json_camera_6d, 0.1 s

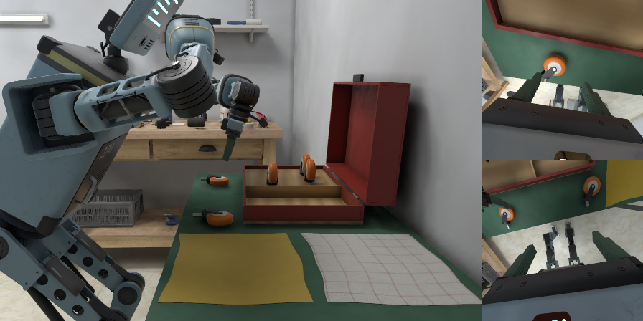R -141 -135 1078, 0 98 20, 2 20 -98, 110. L -45 -19 1320, -29 93 22, -7 21 -98, 79. Base. Camera 1150, 0 -98 -19
{"right": {"position": [-0.141, -0.135, 1.078], "rotation": [1.000, -0.003, 0.019, 0.020, 0.196, -0.980], "gripper": 0.110}, "left": {"position": [-0.045, -0.019, 1.320], "rotation": [0.956, 0.294, -0.008, -0.072, 0.206, -0.976], "gripper": 0.079}, "base": [0.000, 0.000, 0.000]}

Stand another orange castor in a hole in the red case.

{"right": {"position": [-0.141, -0.135, 1.078], "rotation": [1.000, -0.003, 0.019, 0.020, 0.196, -0.980], "gripper": 0.110}, "left": {"position": [-0.064, -0.008, 1.343], "rotation": [0.870, 0.492, 0.026, -0.082, 0.198, -0.977], "gripper": 0.079}, "base": [0.000, 0.000, 0.000]}
